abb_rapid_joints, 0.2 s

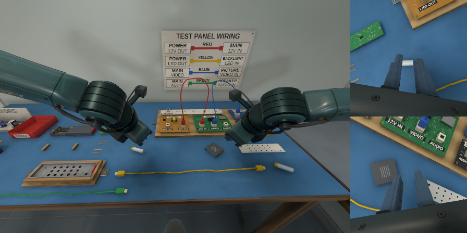R joints 130 54 -124 133 -106 64 40, 439 -192 887, 55 5 -83, 56 -76 33, 21. L joints 141 31 -128 131 -98 57 59, 424 114 904, 55 -4 -84, -52 -80 -31, 21. Torso joints 236. Base. Head 0 34. Camera 118 0 1182, 83 0 -56, 0 -100 0
T_ROB_R: MoveAbsJ [130.4,53.7,-123.7,132.8,-106.2,64.3,40.5], vmax, fine, tool0;
T_ROB_R: g_MoveTo 20.8;
T_ROB_L: MoveAbsJ [140.8,31.4,-128.0,131.0,-97.6,56.7,59.5], vmax, fine, tool0;
T_ROB_L: g_MoveTo 20.8;
Set_torso [236.2];
Set_base [0.0,0.0,0.0];
Set_head [-0.1,34.4];

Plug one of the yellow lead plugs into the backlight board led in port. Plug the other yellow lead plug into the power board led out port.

T_ROB_R: MoveAbsJ [132.9,54.4,-123.7,131.5,-97.3,67.8,28.0], vmax, fine, tool0;
T_ROB_L: MoveAbsJ [141.9,32.0,-127.1,129.9,-88.3,59.3,46.4], vmax, fine, tool0;
